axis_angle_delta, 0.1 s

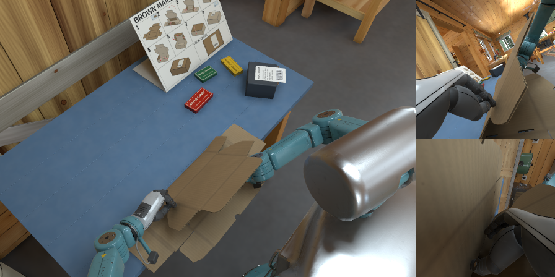R 484 -5 833, 81 2 -59, 0 100 3, 57, tips 12 12 124, 16 83 124, 4 84 125. L 469 130 907, -9 -57 -82, -37 78 -50, 0, tips 15 -52 119, 24 -49 125, 4 -51 125. Base. Camera 151 387 1823, 35 -45 -82, -77 -64 3

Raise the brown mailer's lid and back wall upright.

right position: 0.1 -0.3 -1.0; rotation: -0.76 0.62 -0.19 2.7; gripper: 5.8; thumb: 0.3 -0.1 0.0; index: 0.4 0.0 0.1; middle: 0.0 -0.1 0.0
left position: -0.5 -0.2 -0.8; rotation: 0.23 0.66 -0.72 0.9; thumb: -0.3 0.7 0.2; index: 0.0 -0.1 0.0; middle: 0.0 0.1 -0.1
base: 0.0 0.0 0.0
